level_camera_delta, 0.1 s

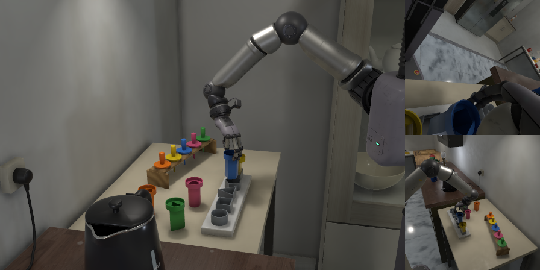R 79 521 1251, -1 100 0, 41 0 -91, 45, tips 13 9 104, 20 67 105, 5 66 105, -8 36 47. Base. Camera 658, -1 34 94, 100 2 0

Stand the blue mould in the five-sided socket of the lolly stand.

R504503500501497500486t501515498i499492498m500493498r500500500 B500500500
